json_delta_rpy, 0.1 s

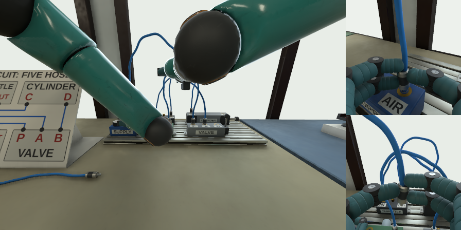R 585 -9 251, 99 10 -5, 10 -99 1, 5, tips 0 -13 129, 12 9 130, -12 10 132. L 650 178 89, 81 58 -10, 58 -81 -9, 4, tips 0 12 129, 12 -7 131, -12 -11 131. Base. Camera 200 1 232, 96 2 -28, 2 -100 0

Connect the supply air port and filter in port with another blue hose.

{"right": {"grip": 0.00}, "left": {"position": {"x": -0.1, "y": -0.1, "z": -0.7}, "grip": 0.00}}
